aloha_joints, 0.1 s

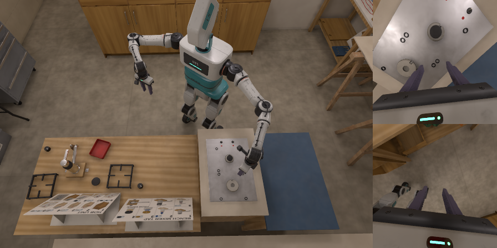R joints 87 59 -81 117 92 -97 52, 399 -251 979, 0 0 -100, 12 -99 0, 50. L joints 90 69 -87 53 88 -93 -107, 462 622 964, -1 0 -100, -100 2 1, 75. Torso joints 384. Base. Camera 960 591 2258, -36 -30 -88, -62 78 -2
[1.573, 1.198, -1.520, 0.927, 1.538, -1.622, -1.861, 0.59, 1.518, 1.023, -1.413, 2.047, 1.603, -1.686, 0.903, 0.39, 0.384, 0.000, 0.000, 0.000]

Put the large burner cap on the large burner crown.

[1.572, 1.200, -1.519, 0.926, 1.539, -1.619, -1.863, 0.59, 1.520, 1.016, -1.414, 2.043, 1.602, -1.690, 0.906, 0.39, 0.384, -0.004, 0.000, -0.048]
